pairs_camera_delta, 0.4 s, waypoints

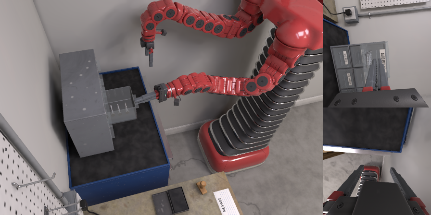R -68 -260 1429, -2 61 80, -27 -77 58, 80. L -106 -27 1149, -90 32 -28, 3 -61 -79, 3. Camera 1158, 3 -61 -79

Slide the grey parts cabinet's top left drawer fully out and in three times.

R: position x=+0 y=-1 z=+0 rotation rx=-0.1 ry=-0.1 rz=+0.0 | L: position x=-56 y=+8 z=-7 rotation rx=+0.0 ry=+1.1 rz=+0.2 grip=-3
